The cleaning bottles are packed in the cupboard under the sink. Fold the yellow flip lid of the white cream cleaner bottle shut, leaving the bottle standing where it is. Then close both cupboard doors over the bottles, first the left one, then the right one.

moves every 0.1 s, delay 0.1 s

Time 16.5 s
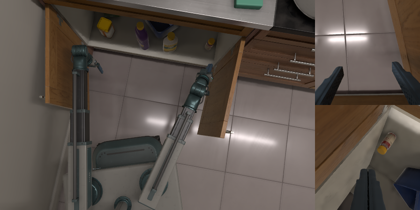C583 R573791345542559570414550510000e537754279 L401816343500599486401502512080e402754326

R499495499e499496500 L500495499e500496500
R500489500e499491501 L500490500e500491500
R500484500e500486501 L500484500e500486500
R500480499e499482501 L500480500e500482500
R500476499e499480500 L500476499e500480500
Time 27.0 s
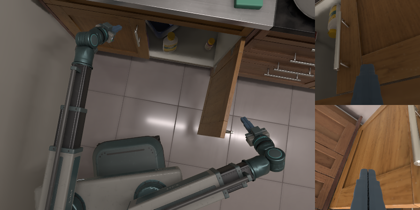C583 R595740267489578562406513467000e578691218 L454737377534573559417495556000e429691315

L503499514501500501500
L503499511
L502499509
hold
L499498501
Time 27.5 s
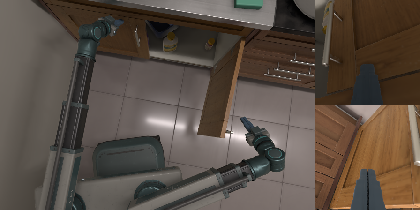C583 R595740267489578562406513467000e578691218 L455737383534574559417493556000e431691321

hold
hold
hold
hold
R493498499500499502500 L499499493500499500540
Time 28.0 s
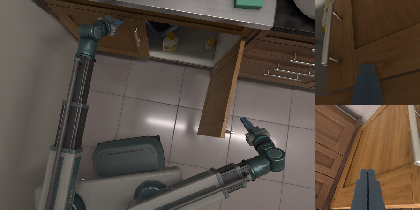C583 R594740267489578562406513467000e578691218 L455737383534573559417493555000e431691321

R486498500500497504500 L497499486500499500540
R479499501499495505500 L496498478501500500540
R474499503498495506500 L494499472501500500540
R474499503498495506500 L493499466500500500540
R476498503498495506500 L493499464500500499540
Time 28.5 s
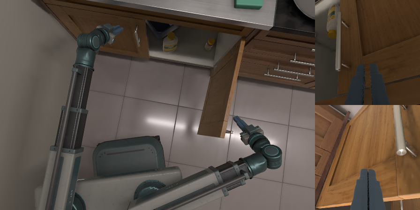C583 R582740268475577558409502459000e575691221 L453737368533573560417493555031e429691308

R478498504498495505500 L494498466500500499540
R478498505498496504500 L494499471500500500540
R474498506498496504500 L495499478500500500528
R471498508498495504500 L497499486
R466498512498494504500 L498499493
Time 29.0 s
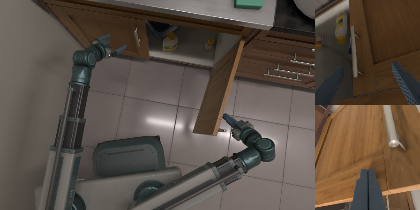C583 R570740271465577553413494452000e570691226 L451737357533573560417493555080e426691294

R460498516497494504500
R457498520497494503500
R458498522498495503500
R459498525499496502500 L500499499
R460498527499497501500
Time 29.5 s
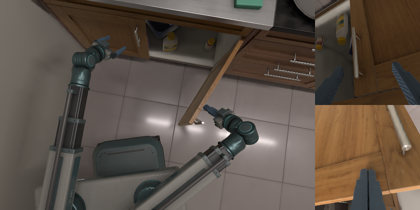C583 R548740283456577545418486444000e556691238 L450737356533573559417493555080e426691293

R462498530
R464498532500499500500
R466498534501500500500
R469498535
R470498538502502499500
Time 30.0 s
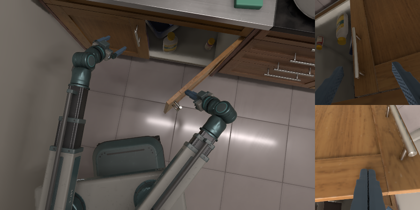C583 R527740303455578545419486443000e542691253 L450737356533573559417493555080e426691293

R472498540502503498500
R475498541503504498500
R478497541503504498500
R480498542503505498500
R483498544503506497500
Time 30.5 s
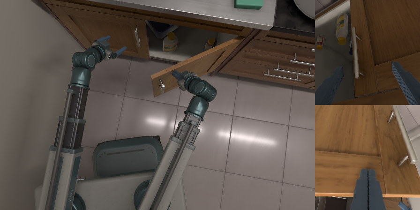C583 R515740324462578550415491448000e529691270 L450737356533573559417493555080e426691293

R485498544503506496500
R488498542503505496500
R491498539503505497500
R494497536502505497500
R496498533502504496500
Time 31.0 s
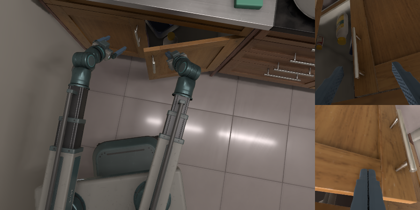C583 R509740349474578557409500458000e520691287 L450737356533573559417493555080e426691293

R498498530502504496500
R498498525502504497500
R499498521501503497500
R500498519501502498500
R501498518501502498500
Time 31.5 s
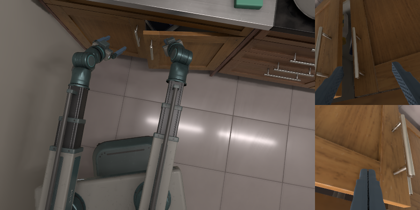C583 R508740361481578560407506463000e516691299 L450737356533573559417493555080e426691293

R501497517501503497500
R501498517501503497500
R501498515501502498500
R502498514501502498500
R502498511
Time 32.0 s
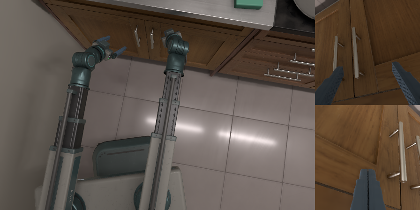C583 R509740370487577562406511467000e513691307 L450737356533573559417493555080e426691293

R501498509500501499500
R500498505
hold
hold
hold
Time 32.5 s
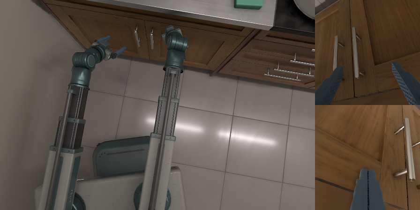C583 R509740373488578562406511468000e513691309 L450737356533573559417493555080e426691293

R499498494500500500540
R497498487500500500540
R496498477500500500540
R495498470500500500540
R494498466500500500540
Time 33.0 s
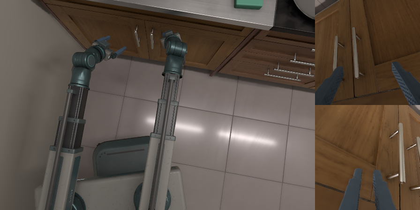C583 R508740362488577562406511468040e512691301 L450737356533573559417493555080e426691293

R493498465500499500540
R493498466500499499533
R494498470
R496498478500500500500
R498498485
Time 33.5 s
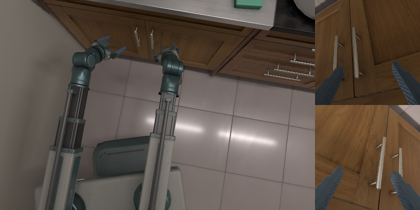C583 R505740347488577562406512467080e509691284 L450737356533573559417493555080e426691293

R499499493
hold
hold
R499498499
hold
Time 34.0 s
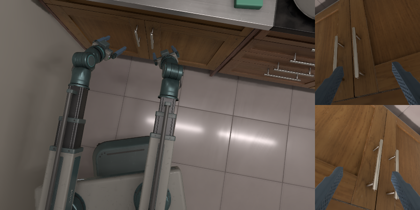C583 R504740346488577562406512467080e508691282 L450737356533573559417493555080e426691293

R500498499
hold
hold
hold
hold
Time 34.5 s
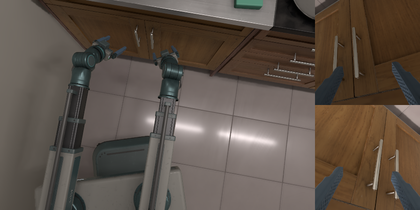C583 R505740346488577562406512467080e508691282 L450737356533573559417493555080e426691293

hold
hold
hold
hold
hold
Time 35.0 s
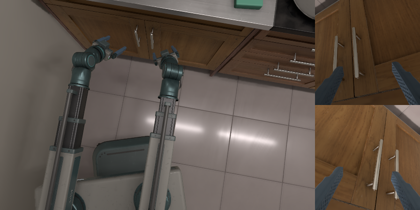C583 R505740346488577562406512467080e508691282 L450737356533573559417493555080e426691293

done
